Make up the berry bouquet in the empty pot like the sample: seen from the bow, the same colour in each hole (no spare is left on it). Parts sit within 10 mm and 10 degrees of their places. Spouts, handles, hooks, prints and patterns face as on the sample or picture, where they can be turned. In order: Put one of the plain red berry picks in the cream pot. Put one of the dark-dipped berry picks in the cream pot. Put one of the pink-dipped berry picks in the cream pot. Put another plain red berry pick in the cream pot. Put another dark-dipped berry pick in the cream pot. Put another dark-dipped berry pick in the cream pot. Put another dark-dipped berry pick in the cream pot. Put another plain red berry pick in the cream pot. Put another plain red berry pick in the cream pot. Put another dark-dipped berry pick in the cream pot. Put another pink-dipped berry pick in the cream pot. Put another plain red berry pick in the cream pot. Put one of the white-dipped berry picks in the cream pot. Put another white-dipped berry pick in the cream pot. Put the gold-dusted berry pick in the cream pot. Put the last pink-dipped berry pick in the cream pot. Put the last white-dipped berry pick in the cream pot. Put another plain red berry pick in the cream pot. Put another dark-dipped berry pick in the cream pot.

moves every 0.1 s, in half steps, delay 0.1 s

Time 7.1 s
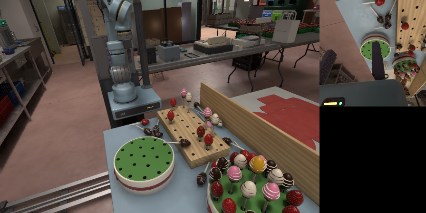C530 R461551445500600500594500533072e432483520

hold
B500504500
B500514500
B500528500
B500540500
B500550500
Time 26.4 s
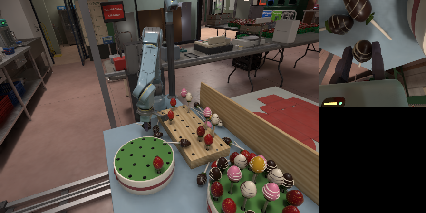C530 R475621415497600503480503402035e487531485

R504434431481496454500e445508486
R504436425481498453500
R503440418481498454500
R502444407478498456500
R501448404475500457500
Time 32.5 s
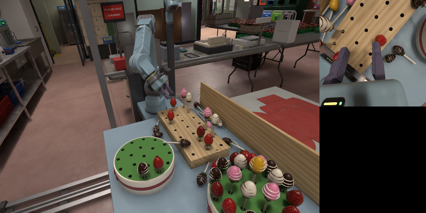C530 R504591436557577472462494407043e479519522

R542506605513508517500
R541510592512506515500e526506586
R539512578508504512500e525508571
R530514552505504508500e514506543
R522514527
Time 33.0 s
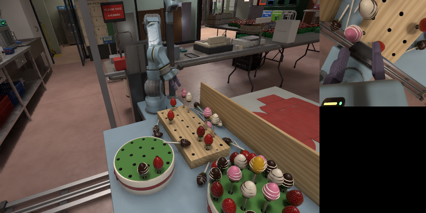C530 R515594461544587476458497409043e486519548

R513510511
hold
hold
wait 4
R499500497
hold
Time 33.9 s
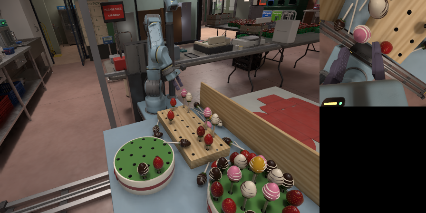C530 R518595463543587477457497410043e487519551

hold
hold
R510508495
R521518491502500501500
R524528487
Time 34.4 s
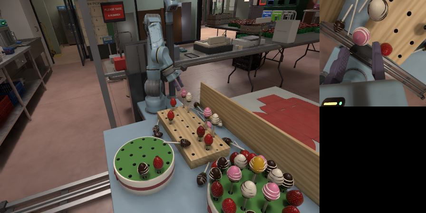C530 R519596462543587477457497410043e487519549

R521534491502500501500
R515532495
R509524499
R506516500
R503508499
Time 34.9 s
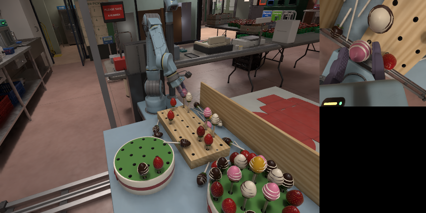C530 R523604460543588478457498410043e486518542

hold
R500500500
R500500500500500500489
hold
hold
hold
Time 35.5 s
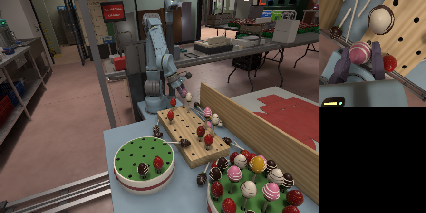C530 R523605460543588478457498410035e486518541

hold
hold
R500496500
R500490500
R500480500
R500470500
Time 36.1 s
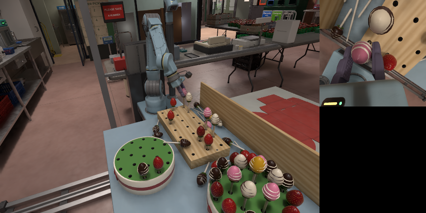C530 R524603460543588478457499410033e486518541

R500456500
R498444499
R493442489
R486446474
R473442452500506500500
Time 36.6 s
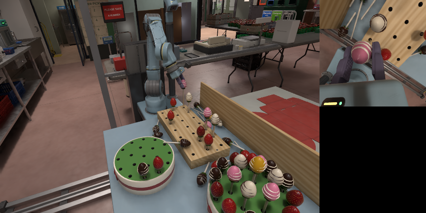C530 R522590458543588478457498410033e487519547

R460436434501510498500
R453440419501514498500
R450448409501514498500
R452460404503514499500
R451472397503516499500
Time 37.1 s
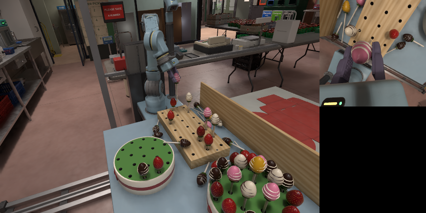C530 R511574438542587475448500415033e484518535

R454486393501516498500
R455498392498516499500
R457506390498516499500
R459512391498516499500
R459518391497516501500
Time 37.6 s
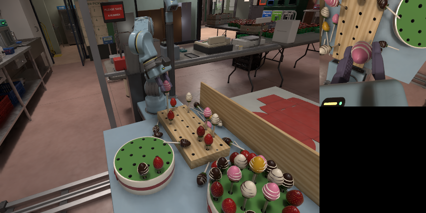C530 R498572408538587469435501424033e477521509

R458522389497518501500
R458522389497518501500
R458524389495520502500
R459524391495520502500
R460526394495520502500
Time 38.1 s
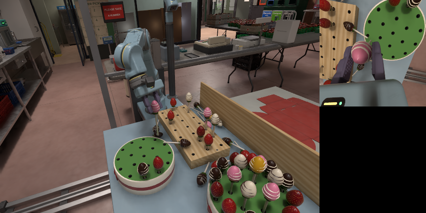C530 R485579378531587462423499436033e472532482

R461528404496518500500
R469528422497516501500
R480526446
R491524467
R494512487498502499500
